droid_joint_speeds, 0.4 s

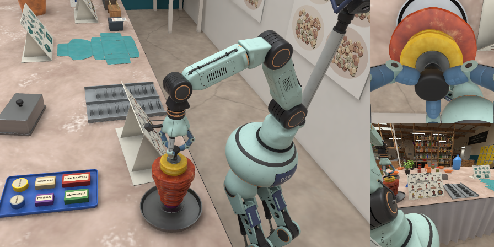R joints 98 28 82 10 72 128, -74 -540 282, 0 0 -100, -65 76 0, 30, tips 0 -23 131, 20 11 131, -20 13 132. Torso joints 238. Base. Camera 695 -1119 1060, -64 52 -56, 59 80 6

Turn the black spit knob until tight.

[0.00, 0.01, -0.01, -0.01, 0.01, 1.56, 0.89, 0.000, 0.000, 0.000, 0.000, 0.000, 0.000, 0.000, 0.000, 0.000, 0.000, 0.000, 0.000, 0.000]
